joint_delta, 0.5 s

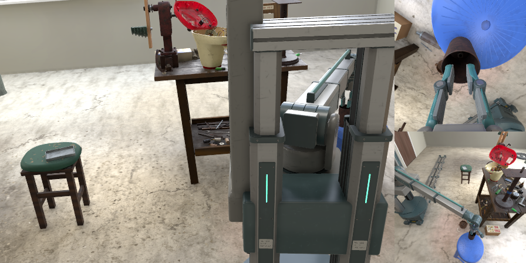R joints 21 85 261 261 0 -85 -159, 961 -354 523, 0 0 -100, -67 -75 0, 21. Torso joints 348. Base. Camera -1033 179 1340, 90 11 -43, 9 -99 -6

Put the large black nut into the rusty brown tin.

R500506500500500493500500 B500500500
